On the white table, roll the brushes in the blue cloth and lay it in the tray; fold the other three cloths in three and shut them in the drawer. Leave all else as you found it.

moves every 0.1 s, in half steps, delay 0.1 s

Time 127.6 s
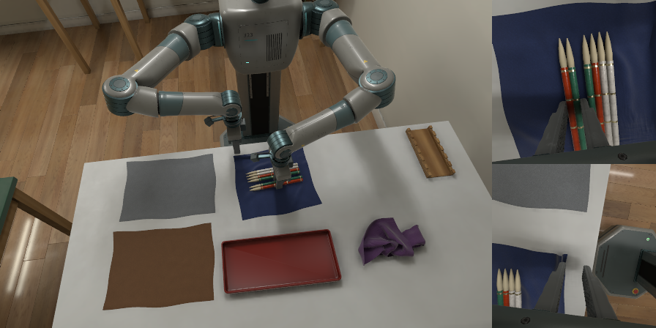C559 R479758425500600500490500599029e397670420 L519764388500600500479500598023e593675425

L501482503
L500482504
L499484513
L498484521
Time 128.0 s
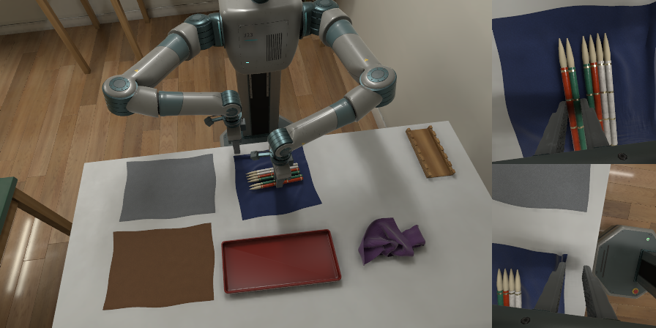C559 R479758425500600500490500599029e397670420 L519762388500600500479500598023e593674425

L498486532
L498490538e505484504
L496494542e503486503
L496496542e501490503
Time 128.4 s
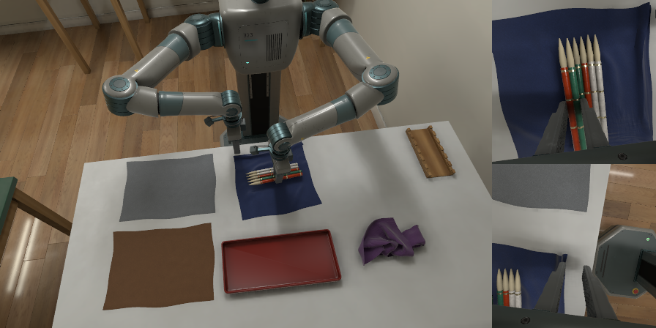C559 R479758425500600500490500599029e397670420 L518760393500600500479500598023e594671426

L497500540e504500501
L497502540
L497504535
L499502530
